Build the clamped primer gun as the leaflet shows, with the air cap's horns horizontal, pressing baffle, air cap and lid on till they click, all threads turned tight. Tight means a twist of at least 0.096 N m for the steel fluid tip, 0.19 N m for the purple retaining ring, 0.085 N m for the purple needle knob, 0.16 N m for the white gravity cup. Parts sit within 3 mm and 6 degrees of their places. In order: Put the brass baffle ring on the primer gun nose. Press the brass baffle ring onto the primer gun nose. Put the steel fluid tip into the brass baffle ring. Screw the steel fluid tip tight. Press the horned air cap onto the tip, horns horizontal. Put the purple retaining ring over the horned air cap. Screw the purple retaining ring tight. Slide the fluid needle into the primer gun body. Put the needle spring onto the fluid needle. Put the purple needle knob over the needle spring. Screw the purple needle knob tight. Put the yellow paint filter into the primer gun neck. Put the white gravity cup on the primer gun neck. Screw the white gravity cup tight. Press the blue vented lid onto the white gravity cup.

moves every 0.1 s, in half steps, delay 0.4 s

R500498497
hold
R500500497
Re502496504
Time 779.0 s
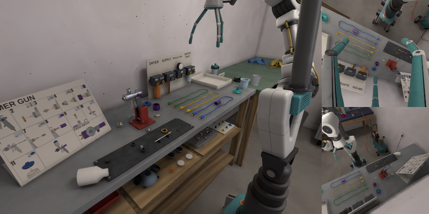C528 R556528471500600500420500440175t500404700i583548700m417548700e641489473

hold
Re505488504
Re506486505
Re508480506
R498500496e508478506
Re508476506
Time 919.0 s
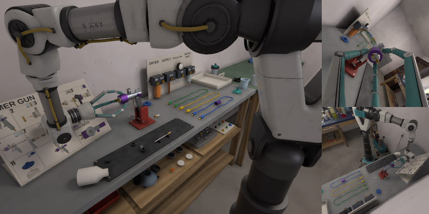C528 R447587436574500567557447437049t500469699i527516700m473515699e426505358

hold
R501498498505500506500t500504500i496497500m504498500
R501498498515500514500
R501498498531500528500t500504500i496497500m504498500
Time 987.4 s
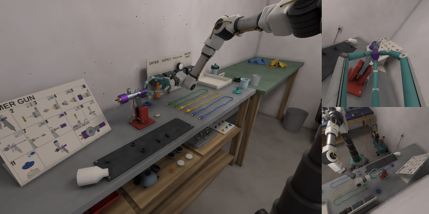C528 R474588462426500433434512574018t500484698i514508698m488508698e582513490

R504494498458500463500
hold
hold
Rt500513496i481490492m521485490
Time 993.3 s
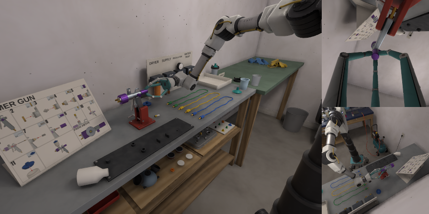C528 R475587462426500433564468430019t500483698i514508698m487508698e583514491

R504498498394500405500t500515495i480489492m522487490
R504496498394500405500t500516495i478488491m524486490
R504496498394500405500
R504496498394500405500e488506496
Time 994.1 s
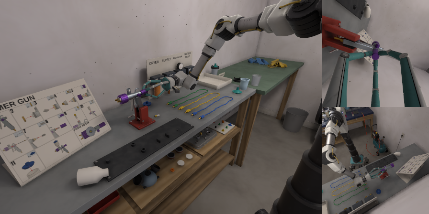C528 R475588462426501433478405524018t500484698i514509698m487508698e583513491

R504496498394500405500t500515495i478488491m523485489
R504496498394500405500
R504496498393500407500t500509497i485492494m516490493
R504496498393500407500
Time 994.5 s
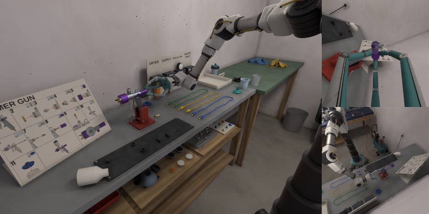C528 R475588462426500433440456566018t500484698i514509698m487508698e582513490

R504496498393500407500t500511496i483491493m518488492
R502494497399500411500t500510497i485493494m516490493
R502494497427500435500
hold
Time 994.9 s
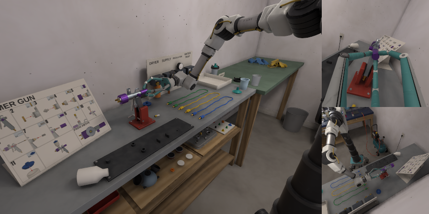C528 R475588461426500433436532570019t500484698i514508698m487508698e582513490

R504496498484500485500
hold
hold
hold
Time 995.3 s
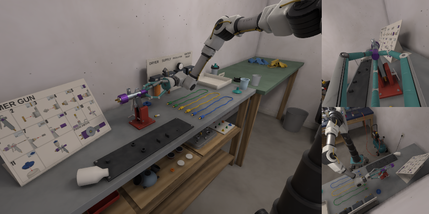C528 R475588461426500433460580544019t500484698i514509698m487508698e582513490

R504496498506500505500t500505499i492496498m508495497
R504496498513500512500t500501500i500500501m500500501
R504496498528500526500t500499500i501500500m499501500
R502496497546500542500t500499500i501500500
R502496497569500562500i500500499m500500499
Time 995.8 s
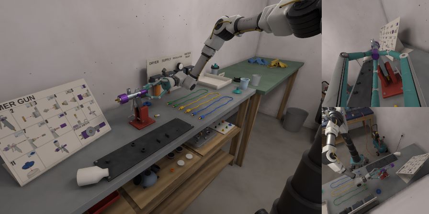C528 R475588461426500433461582542019t500484698i514509698m487508698e582513490

R501496498587500578500
R503496500599500587500
R503496500603500593500e489506494
R504496498606500595500i500499500m502500500
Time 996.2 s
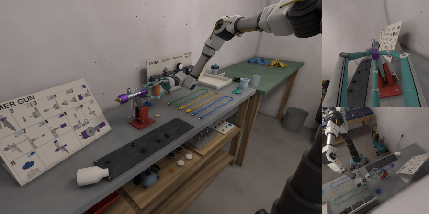C528 R475588461426500433450567555023t500482698i516510699m485509699e582513490

R502496497606500595500
R502496497606500595500
R504496498606500595500
R504496498606500595500m503500499
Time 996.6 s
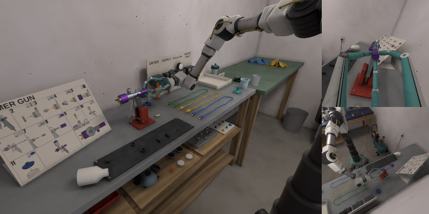C528 R475588462426500433433502574024t500482698i516510698m485509699e582513490

R504496498606500595500t500501500
R502496497606500595500
R502496497606500595500m503499499
R504496498606500595500
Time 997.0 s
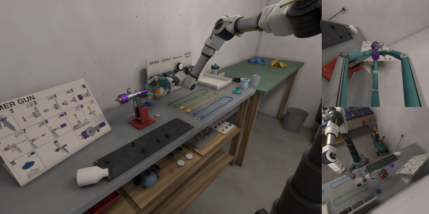C528 R475588461426500433451431553023t500482698i516510698m485509699e582513490

R504496498606500595500t500501499
R504496498606500595500
R502496497606500595500m504500499
R502496497606500595500
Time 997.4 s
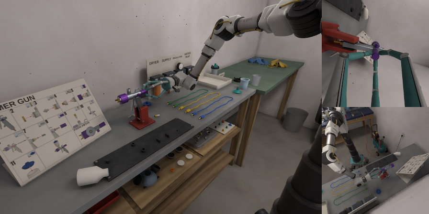C528 R474588462426500433499400501023t500482698i516510698m485509699e582514490

R504496498606500595500
R504496498608500596500
R504496498608502596500m504500499e491504496
R502496497606502595500t500502500
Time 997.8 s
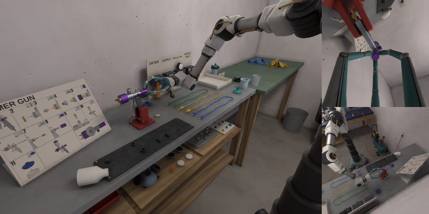C528 R474588462426500433547428449023t500482698i516509698m485509699e583514491

R502496497606500595500
R504498498606500595500
R504498498606500595500m504499499
R504498498606500595500i499500500
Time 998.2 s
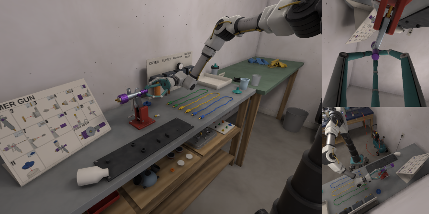C528 R475587462426500433567498426023t500482698i516509698m485509698e583513490

R502498497603500590500
R502496497575500567500
Rt500502499
hold
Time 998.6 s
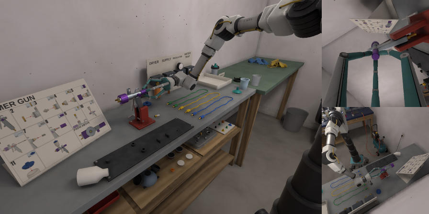C528 R475587461426500433548569447023t500483698i516510698m486509698e583514490

hold
hold
hold
R503498500495500496500t500501500i496497499m504497499
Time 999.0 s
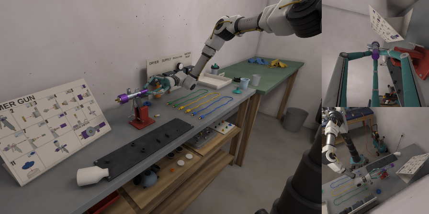C528 R475587461426500433519596480022t500483698i516510699m486509698e583514491

R503498500488500489500t500506499i489493497m510493497
R503498500472500474500t500511497i483490494m516490494
R501496498454500458500i485492495
R501496498431502438500
R503496500413502422500
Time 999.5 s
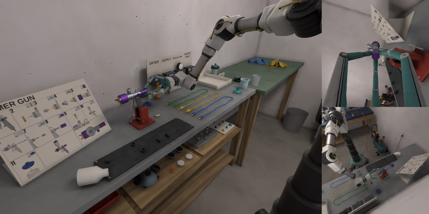C528 R475587461426500433519596479022t500483698i515509698m486508698e583514490

R504496498401502413500
R504498498396500409500t500511496i484492494m517490493
R502498497394500408500t500510497i485493495m515491494
R501498498395500406500
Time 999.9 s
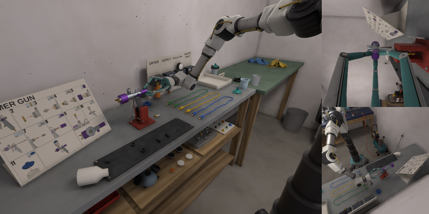C528 R475587461426500433541580456019t500484698i514508698m487508698e583514491

R504498498394500405500m515490494
R504498498394500405500t500512496i483491494m518489493
R502498497394500405500t500514495i481490492m520487491
R502498497394500405500t500516494i479489491m523486490e486504495
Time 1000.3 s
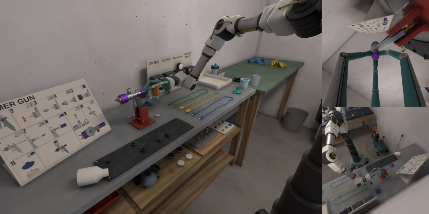C528 R475587461426500433566517427019t500484698i514508698m487508698e583514491

R504498498394500405500
R504496498393500407500i479488491
R504496498393500407500
R504496498393500407500
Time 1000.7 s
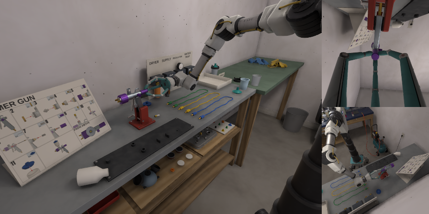C528 R474587461426500433555442439019t500484697i514508698m486508698e583514491

R504496498394500405500
R504496498394500405500
R504496498394500405500t500512496i483490493m520488492
R504496498393500407500t500510497i485492494m517490493
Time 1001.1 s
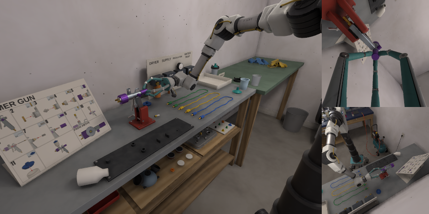C528 R474587461426500433511401488018t500484697i514508698m487508698e582513490

R504496498393500407500t500509498i486493495m516490494
R502496497393500407500t500509497
R502496497394500405500t500510497
R502496497394500405500t500511496i485492494m517490493
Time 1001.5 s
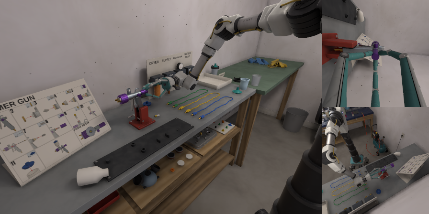C528 R474588461426500433461419543019t500484697i514508698m487508698e582513490

R504496498395500406500t500510497i486493495m515490494
R504496498394500408500
R504496498393500407500
R502496497399500411500
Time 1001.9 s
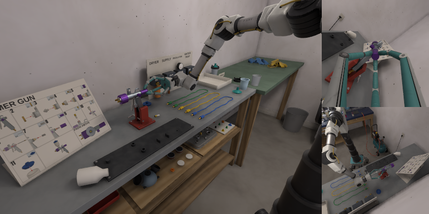C528 R474588461426500433434484573019t500484698i514508698m487508698e582513490

R502496497427500435500
R504496498458500463500
hold
hold
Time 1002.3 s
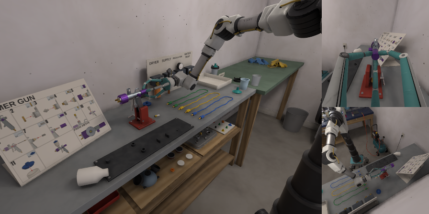C528 R474588461426500433445558560019t500484698i514508698m487508698e582513490

hold
hold
Rt500505498i493497497m508495497
Rt500499500i499500500m500500501
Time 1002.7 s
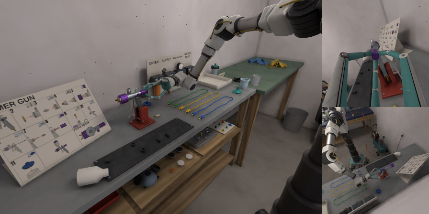C528 R474588461426500433461582543019t500484698i514508698m487508698e582513490

R502496497503500502500i501500500m499500500
R501496498508500506500t500499500i501500500m499500500
R502496497521500518500
R502496497536500532500
R504496498557500551500
R504496498578500569500
R503496500593500583500i499500500e489504494
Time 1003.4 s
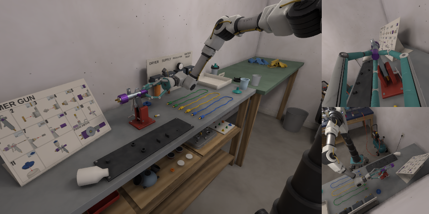C528 R474588461426500433460580544023t500482698i516509699m485509699e582513490

R502496497600500590500
R502496497603500593500t500501500
R502496497603500593500
R503496500605500594500t500501500
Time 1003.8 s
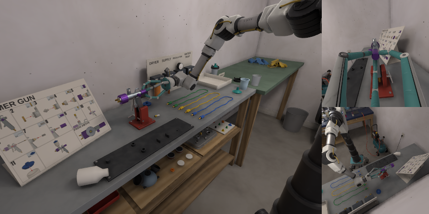C528 R474588461426500433441548565023t500482698i516509699m485508699e583513491

R503496500605500594500t500501500m502501499
R503496500605500594500m502501499
R504496498606500592500
R504496498606500592500
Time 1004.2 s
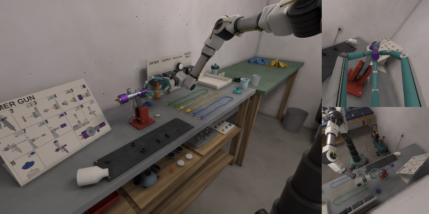C528 R474588461426500433435475572023t500482698i516510699m484508699e582513490

R504496498606500592500m502500500
R504496498587500578500t500502500
R502496497557500551500
Rm502499499
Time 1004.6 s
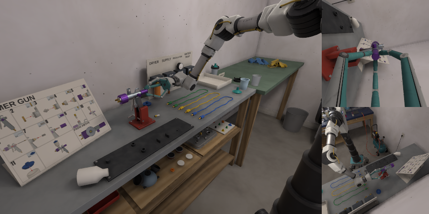C528 R474588461426500433466414538023t500483698i516510699m485509698e582513490

R502496497510500510500
Rt500501499m503499499
hold
hold
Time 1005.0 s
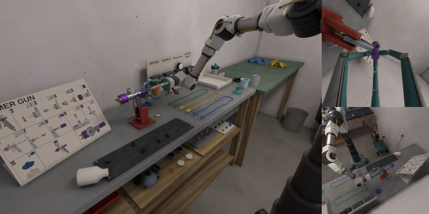C528 R474588461426500433503400496023t500483698i516510699m485510699e582513490

hold
hold
R504494498494500495500t500495502i497498501m498501501
R504494498487500488500
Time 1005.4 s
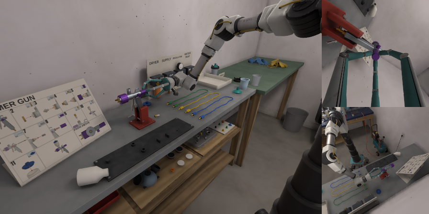C528 R474588461426500433506400494022t500483697i516510699m485509698e582514490

R504494498472500474500m498501501
R502496497456500459500t500503499i495497498m504497499
R502496497433500439500t500512497i486492494m515491495
R501498498415500423500t500519493i477487489m524486490
R503498500402500414500t500515495i479490491m520488491
R503498500397500410500t500510497i483493494m516489494
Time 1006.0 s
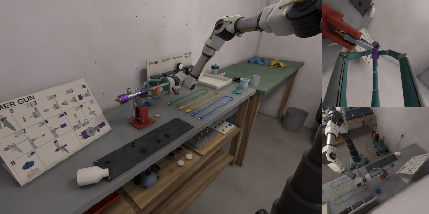C528 R475587461426500433497400503025t500478699i514508700m483510699e583513491

R503498500397500407500t500510497i481493493m516487493
R504498498397500407500t500513496i478492491m518485492
R504498498395500406500t500515495i475490490m521484490e486504495
R504498498395500406500t500516494i474490489m522483489
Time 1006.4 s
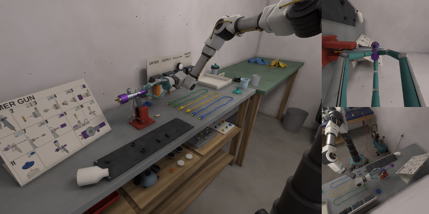C528 R474587461426500433459421545019t500484698i514505699m487510698e582514490

R504498498395500406500t500515495
R504498498395500406500
R505498496395500406500
R505498496401500413500
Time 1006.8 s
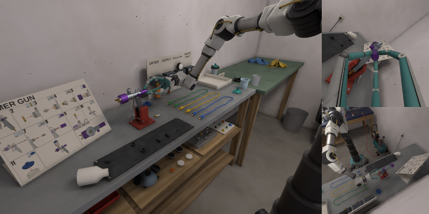C528 R474587461426500433434485573019t500484698i513506699m487510698e582513490

R507498498428500436500i474491489m522482489
R507498498458500463500
hold
hold
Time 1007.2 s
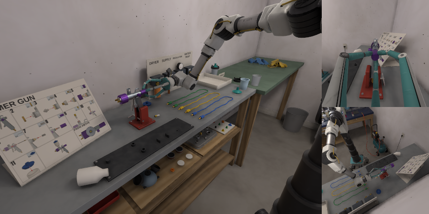C528 R474587461426500433446559560018t500484698i513506699m487510698e582513490

Ri473492489
hold
R504496498
hold
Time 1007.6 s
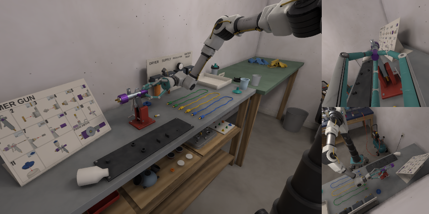C528 R474587461426500433462582543018t500484698i513506699m487510698e582513490

hold
hold
R504496498500500500500
hold
